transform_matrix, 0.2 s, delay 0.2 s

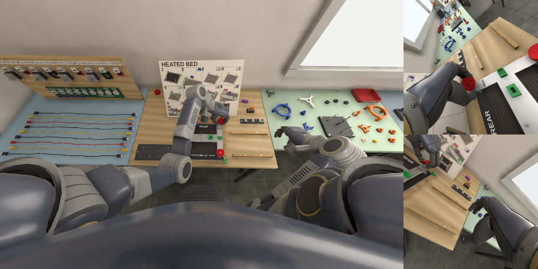R 322 -341 152, 0 0 -100, 100 0 0, 67, tips 15 5 124, 24 87 125, 6 88 125, -10 40 66, -21 40 59. L 486 -93 65, 1 0 -100, -5 100 0, 15, tips 15 -33 122, 23 -64 124, 7 -63 123, -10 -43 56, -22 -41 51. Base. Head 0 63. Camera 96 -1 685, 45 0 -89, 0 -100 0
right matrix: -0.001 1.000 -0.001 0.322 1.000 0.001 0.001 -0.341 0.001 -0.001 -1.000 0.152; gripper: 0.067; thumb: 0.015 0.005 0.124; index: 0.024 0.087 0.125; middle: 0.006 0.088 0.125; ring: -0.010 0.040 0.066; little: -0.021 0.040 0.059
left matrix: -0.999 -0.051 0.007 0.486 -0.051 0.999 -0.003 -0.093 -0.007 -0.004 -1.000 0.065; gripper: 0.015; thumb: 0.015 -0.033 0.122; index: 0.023 -0.064 0.124; middle: 0.007 -0.063 0.123; ring: -0.010 -0.043 0.056; little: -0.022 -0.041 0.051
base: 0.000 0.000 0.000
head: -0.001 1.098

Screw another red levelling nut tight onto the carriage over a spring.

right matrix: -0.001 1.000 0.000 0.321 1.000 0.001 0.000 -0.341 0.000 0.000 -1.000 0.153; thumb: 0.015 0.006 0.124; index: 0.024 0.088 0.125
left matrix: -0.999 -0.052 0.008 0.486 -0.052 0.999 -0.003 -0.094 -0.008 -0.004 -1.000 0.065; thumb: 0.015 -0.034 0.123; index: 0.023 -0.063 0.125; middle: 0.006 -0.062 0.124; ring: -0.010 -0.044 0.055; little: -0.021 -0.041 0.051
head: 0.000 1.096
